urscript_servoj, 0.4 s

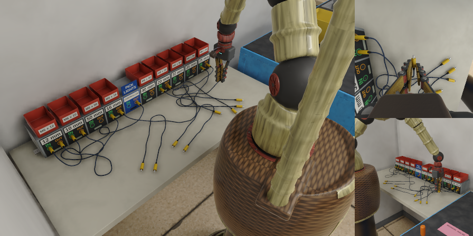R joints 49 41 34 72 0 33 51, 450 -484 76, 0 0 -100, -99 17 0, 11. Torso joints 422. Base. Camera -44 602 883, 43 -60 -68, -82 -57 -2
servoj([0.8551, 0.7166, 0.5929, 1.2530, -0.0022, 0.5709, 0.8868])
rq_move(234)
set_torso([0.422])
set_base([0.000, 0.000, 0.0000])

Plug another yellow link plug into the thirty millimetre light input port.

servoj([0.6867, 0.7217, 0.5916, 1.2478, 0.0077, 0.5706, 0.2125])
rq_move(255)
